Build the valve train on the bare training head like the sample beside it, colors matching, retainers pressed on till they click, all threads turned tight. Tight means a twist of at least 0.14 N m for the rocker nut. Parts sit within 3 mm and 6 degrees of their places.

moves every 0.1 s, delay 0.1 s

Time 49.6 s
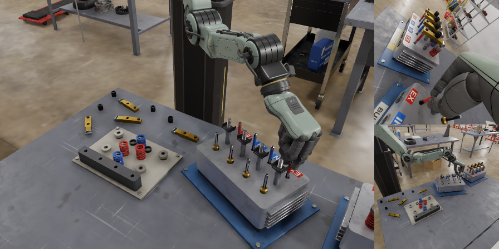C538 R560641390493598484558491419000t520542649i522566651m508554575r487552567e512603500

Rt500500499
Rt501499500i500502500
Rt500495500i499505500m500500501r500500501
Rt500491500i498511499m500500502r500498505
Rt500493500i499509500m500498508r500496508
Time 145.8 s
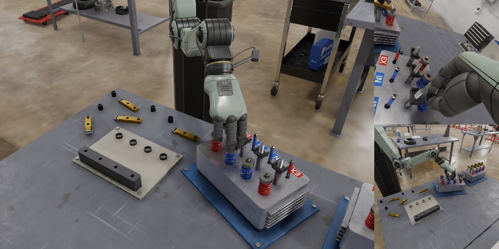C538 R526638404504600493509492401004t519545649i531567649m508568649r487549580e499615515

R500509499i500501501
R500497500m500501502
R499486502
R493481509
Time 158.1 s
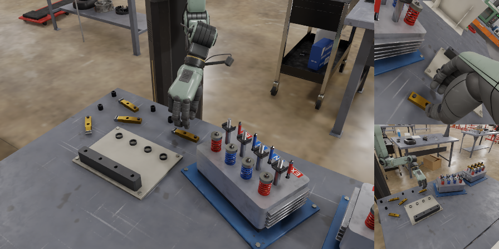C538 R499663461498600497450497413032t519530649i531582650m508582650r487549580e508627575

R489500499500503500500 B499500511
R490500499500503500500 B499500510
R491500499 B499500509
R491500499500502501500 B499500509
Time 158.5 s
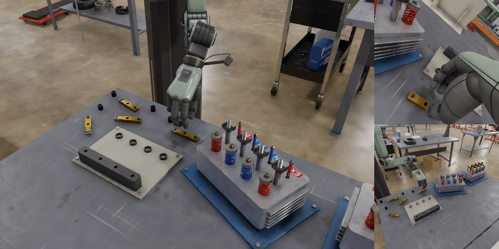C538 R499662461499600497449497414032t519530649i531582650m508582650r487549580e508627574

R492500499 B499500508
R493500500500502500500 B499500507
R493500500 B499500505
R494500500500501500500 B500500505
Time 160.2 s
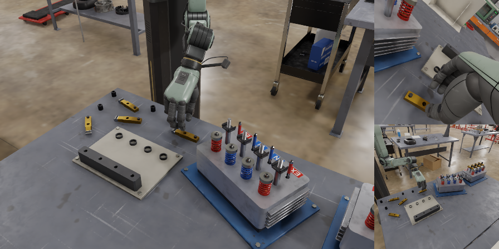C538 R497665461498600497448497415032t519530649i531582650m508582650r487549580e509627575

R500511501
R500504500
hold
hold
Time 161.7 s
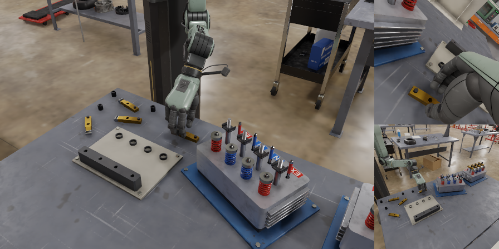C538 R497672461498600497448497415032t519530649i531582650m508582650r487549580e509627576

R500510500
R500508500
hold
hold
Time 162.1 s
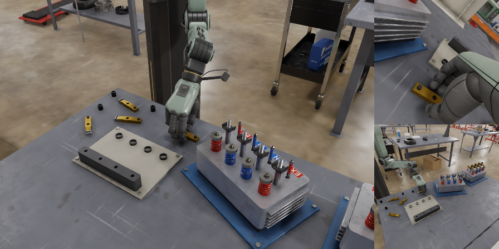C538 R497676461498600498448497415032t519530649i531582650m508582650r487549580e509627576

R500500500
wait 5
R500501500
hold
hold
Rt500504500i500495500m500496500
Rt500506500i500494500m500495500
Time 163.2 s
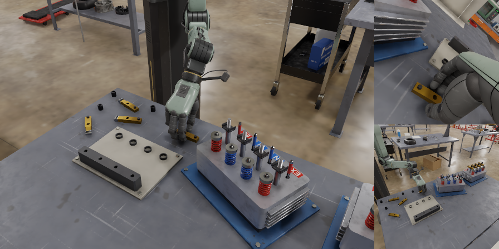C538 R497676461498600497448497415032t519531649i531582650m508582650r487549580e509627576

Ri500494500m500495500
Rt500505500i500493500m500495500
Rt500505500i500494500m500495500
Rt500505500i500493500m500495500
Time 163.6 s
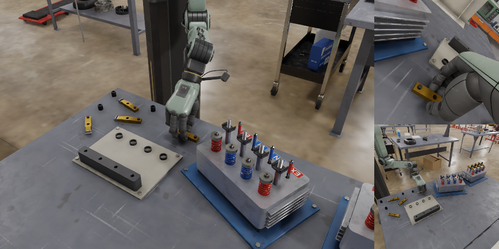C538 R497676461498600497448497415020t519536649i531574651m508575650r487549580e509627576

Rt500501500i500498500m500495500
Rt500505499i499497499m500498499
Rt501511497i499494498m499496498r500500497
Rt502517495i499492497m499495497r500500496
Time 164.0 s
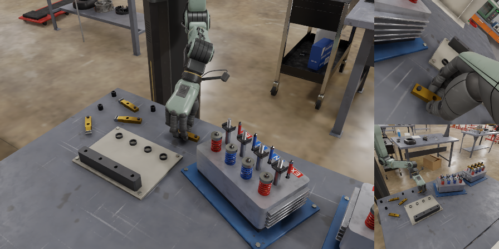C538 R497676461498600497448497415017t519536649i531571651m508572650r487549580e509627576

R500496500t502518495i499492497m499494497
R500487500t502518495i498490497m500492497r500500496
R501475498499498501500
R503463496500497501500r500500497
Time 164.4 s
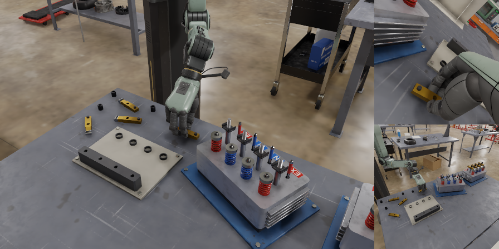C538 R497672461498600497448497414015t519538649i531571651m508572650r487549575e509627576

R505454493500494500500r500501497
R509452489500490499500
R512455484501487500500m499493497r500501497
R514459480501484500500
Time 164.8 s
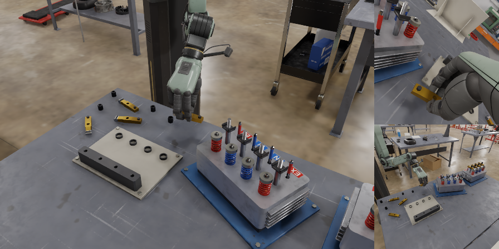C538 R500652457498600496459496409015t519538649i531571651m508572650r487550571e509627571

R516465479500483500500r500501497
R516472479500482500500
R516478479500482499500
R516481478500482499500r500501499
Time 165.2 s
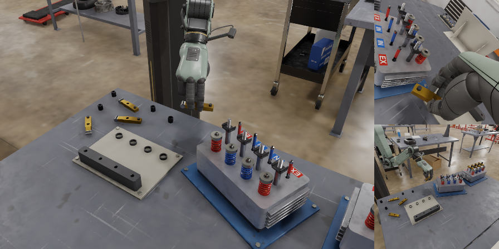C538 R507638448499600496485496401015t519538649i531571651m508572650r487551568e508625557

R516484478500482500500
R516486478500482500500
R516487479500482499500
R516487479500482499500
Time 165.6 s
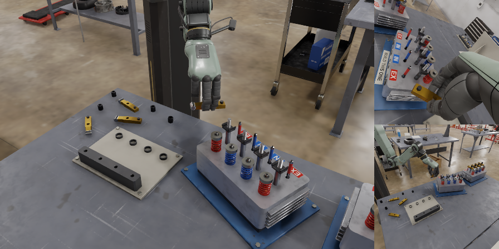C538 R514631438500600497513497401015t519538649i531571651m508572650r487551568e508621543

R516488478500482499500
R517489478500482499500
R516491479499483500500
R515494481499484500500
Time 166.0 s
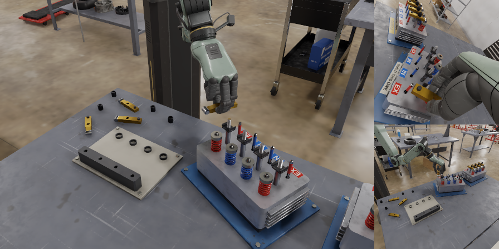C538 R522626428501600497540497408015t519538649i531571651m508572650r487551568e507615530

R512498485500487499500
R508503489500491499500
R504505494
R501503498499499500500
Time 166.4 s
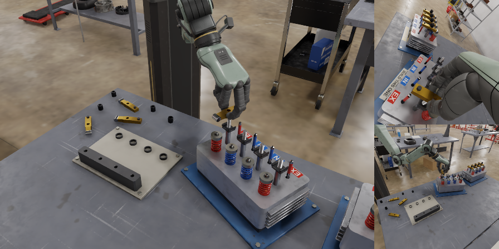C538 R526626422502600498555497417015t519538649i531571651m508572650r487551568e507610522

hold
hold
hold
R501502500500501499500
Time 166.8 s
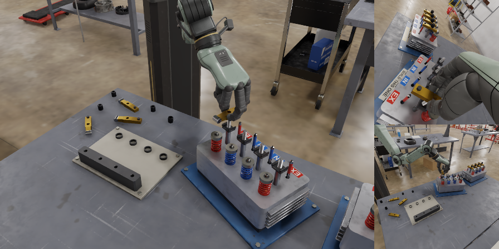C538 R526627422502600497556496417015t519538649i531571651m508572650r487551568e507610522

R502503500501503498500
R501504501
R501505501
R500505500500501500500
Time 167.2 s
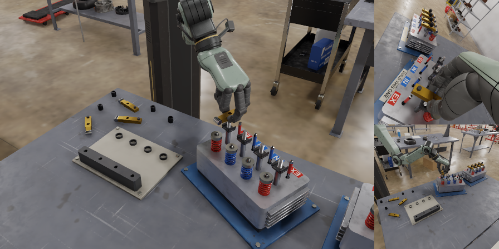C538 R527628422503600498553496415015t519538649i531571651m508572650r487551568e507611523

R500505500
R500505500
R500505500
R500504500
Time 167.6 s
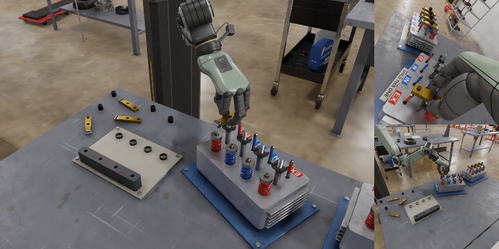C538 R527631422503600498553496415015t519538649i531571651m508572650r487551568e507612524

R500504500
R500505500
R500505501
R500505501
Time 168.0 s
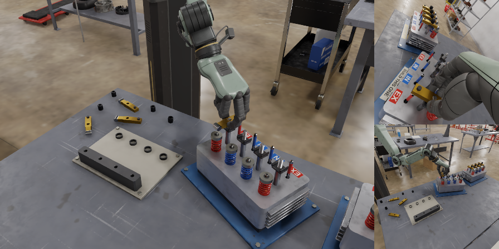C538 R527633422503600498553496415015t519538649i531571651m508572650r487551568e507612524

R500504500
R500503500
hold
hold
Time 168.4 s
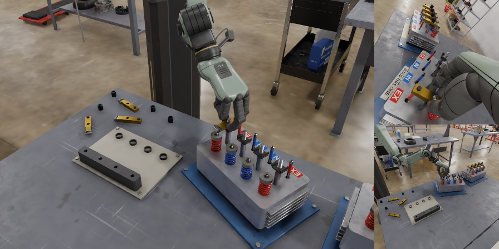C538 R527634422503600497553496415015t519538649i531571651m508572650r487551568e507612525

Rt500509498i499495499m500496499
Rt500499500i500499500m500499500
Ri500501500m500501500
hold
Rt500500499i500501500m500502500
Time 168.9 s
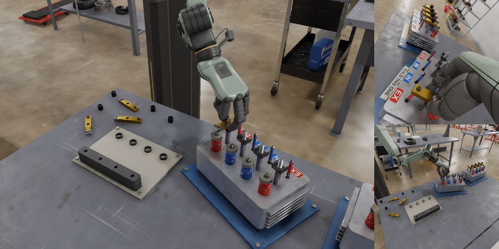C538 R527634422503600497553496415017t519536649i531572651m508572650r487551568e507613525

Rt500499500i500501500m500502500
Rt500495499i500505499m500506500r500500501
Rt500493500i499511499m500510500r500498505
Rt500495500i500509499m500508500r500499506
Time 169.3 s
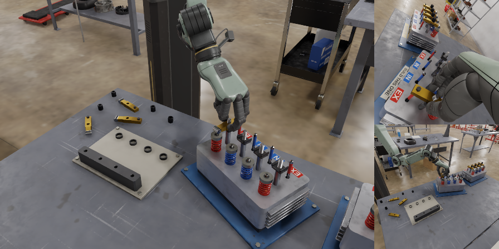C538 R527635422503600498553496415021t519534649i531574651m508575650r487551568e507613525

Rt500499500i500505500m500503500r500499506
Rr500499506
Rr500499506
R500495500i500499500r500499504
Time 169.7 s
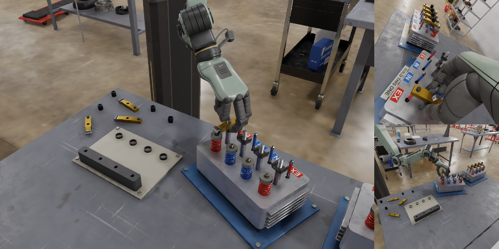C538 R527635422503600498553496415033t519530649i531582650m508582650r487550575e507613525

R499487501500501500500
R494480506500503500500
R487476514500506500500r500500501
R478480523500510500500
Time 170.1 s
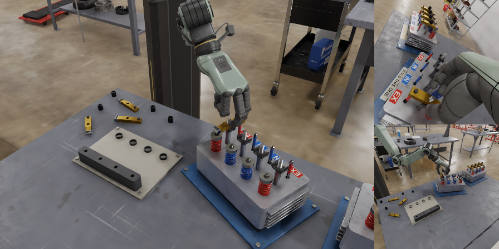C538 R526629423503600497551496414032t519530649i531582650m508582650r487549579e507612525

R470490531500513500500
R464501536501515500500
R463509537501516500500
R464514536501517501500
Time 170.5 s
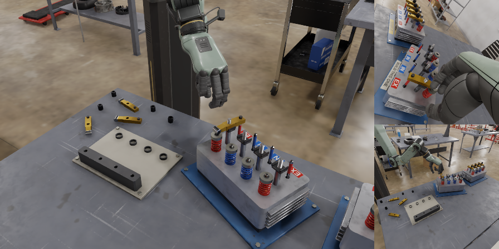C538 R513624436503600496534495406032t519530649i531582650m508582650r487549580e504618535

R465518536501516501500
R465520535501516500500
R465521535501516501500
R466522535501515501500
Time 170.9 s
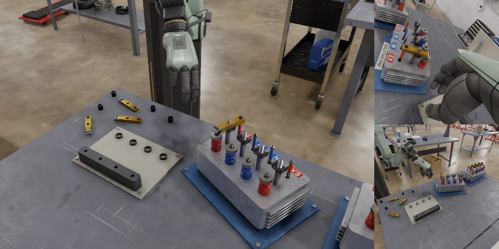C538 R498631451502600496509496401032t519530649i531582650m508582650r487549580e503624553

R466523534501515501500
R466523534500515501500
R467524534500515501500
R467524534501516501500
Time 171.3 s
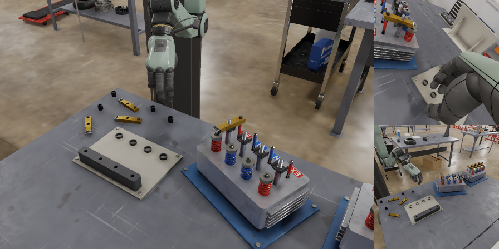C538 R483641467501600496486496401032t519531649i531582650m508582650r487549580e506627571

R467524533501516501500
R466524534501515501500
R466524534501515501500
R466525533500515501500
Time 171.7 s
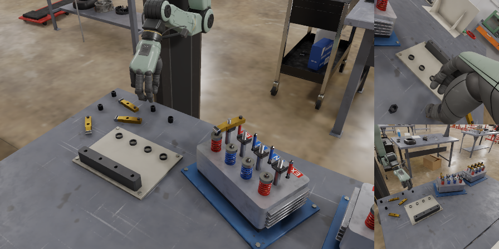C538 R468651482500600496463496407032t519530649i531582650m508582650r487549580e512627584

R467525533500515501500
R468525533501515501500
R469524531501514501500
R474521526501512501500
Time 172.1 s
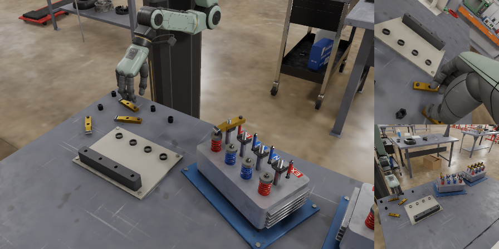C538 R453662497499600496443496418032t519530649i531582650m508582650r487549580e520626591

R481516518501509501500
R489511510501505501500
R496505504
hold
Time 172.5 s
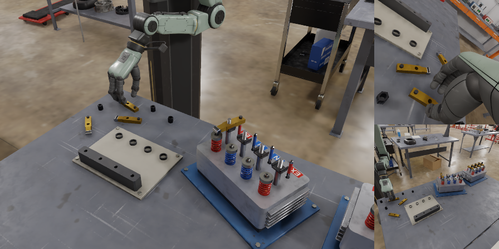C538 R444669505498600497432497427032t519530649i531582650m508582650r487549580e523625592

hold
hold
R499503499
R498507498
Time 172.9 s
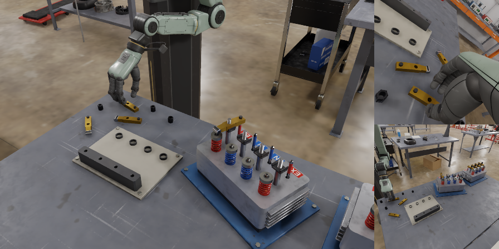C538 R444670506498600498432497427032t519530649i531582650m508582650r487549580e523625592

R498510498
R499511499
R500510500
R501507501
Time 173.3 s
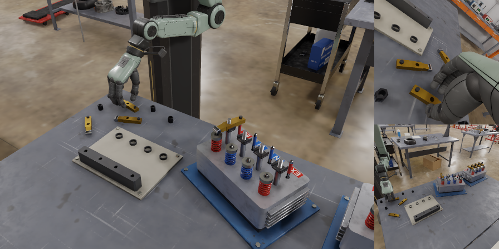C538 R444674505498600498432497427032t519530649i531582650m508582650r487549580e523625592

R501504501
R500501500
hold
hold
Rt500501500i500498500m500499500
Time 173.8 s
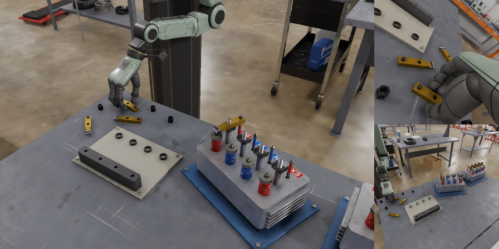C538 R444676505498600498432497427032t519530649i531582650m508582650r487549580e523625592

Rt500505500i500494500m500496500
Rm500496500
Rt500504500i500494500m500496500
Rt500504500i500494500m500496500
Rt500504500i500494500m500496500
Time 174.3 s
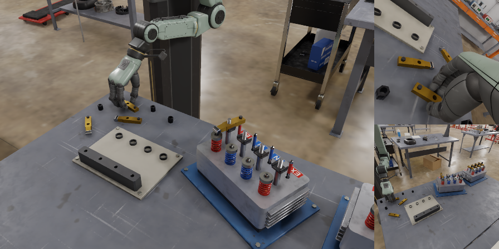C538 R444676505498600498432497427022t519535649i531576650m508578650r487549580e523625592

Rt500504500i500494499m500496500
Rt500499500i500499499m500496500
Rm500499500
Rt501507498i499496499m500499499r500500499
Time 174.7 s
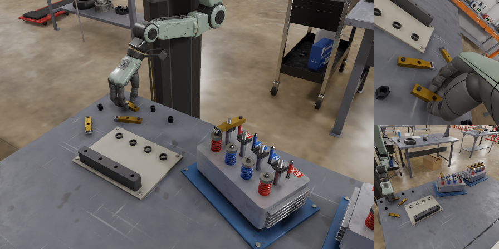C538 R444676505498600498432497427017t519536649i531572650m508574650r487549580e523625592

Rt502515496i499493498m500497498r500500496
Rt502519495i499491498m500494497
R500499499t502517495r500500496
R503495497500499501500t502515496r500500497
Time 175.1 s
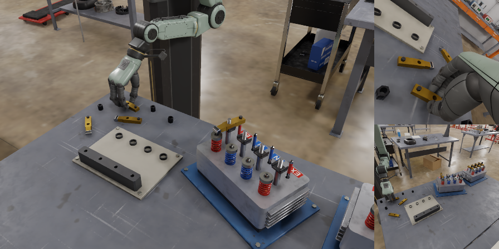C538 R444676505498600498432497427015t519538648i531571650m508573649r487549577e523625592

R507489493500497501500i498491497r500500497
R516484484500493500500r500500497
R524480475500490499500r500501497
R530478469500488499500
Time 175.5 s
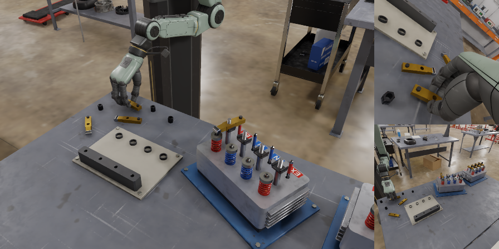C538 R448671501497600497436496423015t519538648i531571650m508573649r487549573e522625592

R533477466500486500500r500501497
R533476465500485500500
R533476465499486499500r500501497
R534477465499486499500
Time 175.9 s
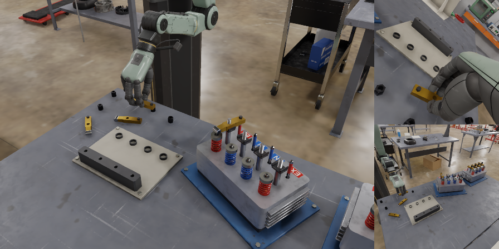C538 R461661487497600497453496412015t519538648i531571650m508573649r487550570e515626589

R534477465500485499500
R534477465500485499500
R534477464500486499500
R534477464500486499500
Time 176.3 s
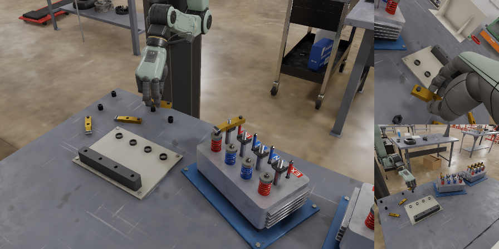C538 R476651471498600497473496404015t519538648i531571650m508573649r487551568e509627578

R534477465500485499500
R534477465500485499500
R533477465499486499500
R534478464499486499500
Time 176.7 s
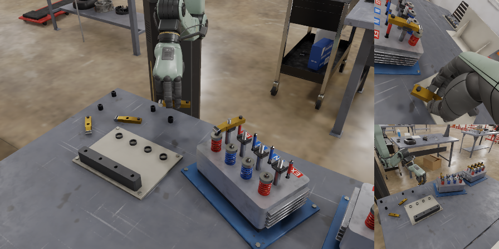C538 R491641455499600497495497400015t519538648i531571650m508573649r487551568e505626561

R534479465500485499500
R534479465500485499500
R534479464500486499500
R534480464499486499500
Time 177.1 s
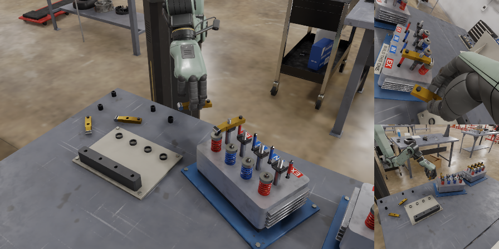C538 R506632440500600497517497402015t519538648i531571650m508573649r487551568e505621543

R535482464499485499500
R535484463499485500500
R534487463499485500500
R533493465499486499500
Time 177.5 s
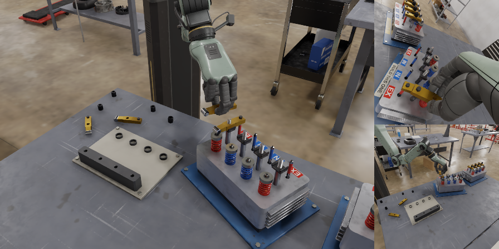C538 R522624423501600497539497408015t519538648i531571650m508573649r487551568e507612524

R529500469500488499500
R519508480499492499500
R510513490499496499500
R503510497
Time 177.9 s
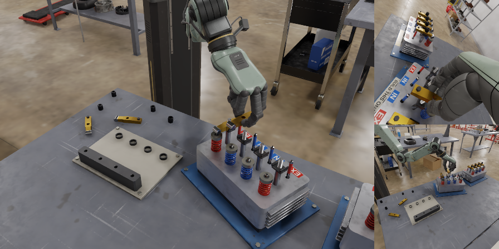C538 R534624410502600498555497417015t519538648i531571650m508573649r487551568e510603512

R500503500499500500500
hold
hold
hold
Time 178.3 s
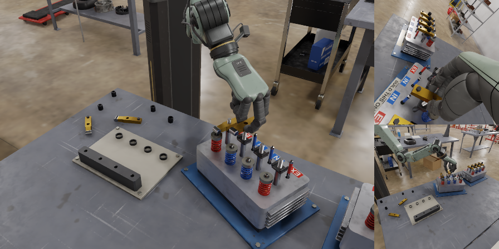C538 R535626409502600497556497417015t519538648i531571650m508573649r487551568e510603512

R500502500499502500500t503516496r500501499
R500504501498503500500
R500505502
R500505501499502500500
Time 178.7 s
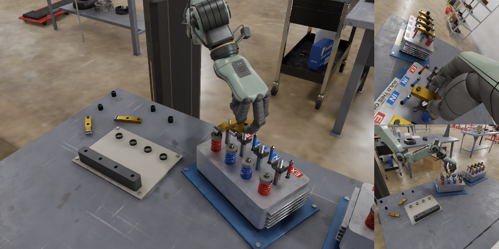C538 R535627409502600496554495416015t519538649i531571650m508573649r487552567e511605514

R500505500
R500506500
R500505500
R500505500
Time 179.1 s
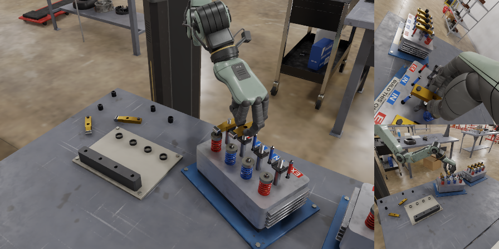C538 R535630409502600495553495415015t519538649i531571650m508573649r487552567e511606515

R500505500
R500505500
R500505500
R500505500
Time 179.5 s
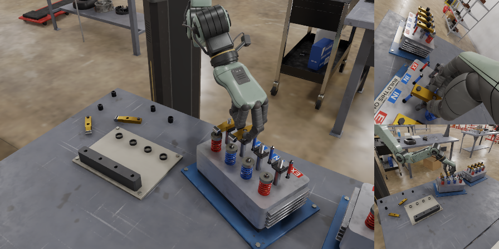C538 R535632409502600495553495415015t519538649i531571650m508573649r487552567e511606516

R500505500
R500505500
hold
hold
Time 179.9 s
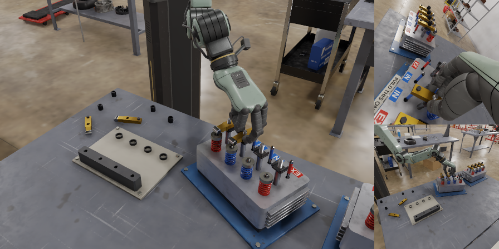C538 R535634409502600495553495415015t519538649i531571650m508573649r487552567e511607517

hold
Rt501508498i499495499m500497499
Rt500501500i500499500m500499500
Rt500499500i500501500m500501500
hold
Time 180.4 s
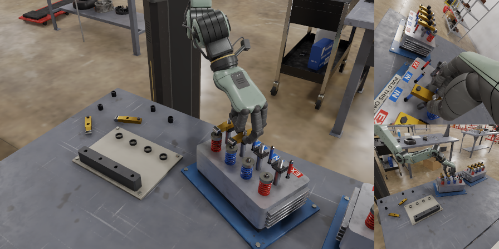C538 R535635409502600495553495415016t519537649i531572651m508573649r487552567e511607517

Rt500499500i500501500m500501500
Ri500501500m500501500
Rt500495500i500505500m500505500r500500501
Rt500492499i499510499m500508500r500498506
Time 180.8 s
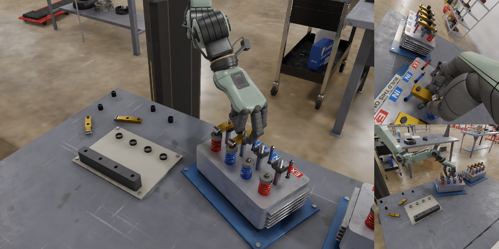C538 R535635409502600495553495415019t519536649i531573651m508575649r487552567e511607517

Rt500494499i500508499
Rt501498500m500503501r500499506
Ri500501500r500499506
Rm500499500r500499506
